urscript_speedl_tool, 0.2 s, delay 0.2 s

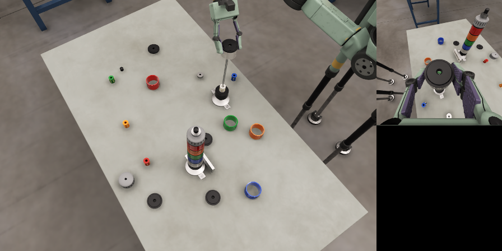R 133 778 701, 19 71 -68, -97 0 -26, 57. Base. Camera 1117, -1 89 45, 100 1 0

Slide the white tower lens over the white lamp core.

speedl(in_tool([-0.004, 0.000, 0.003, 0.00, 0.00, 0.00]), a=5)
rq_move(146)
set_base([0.000, 0.000, 0.00])
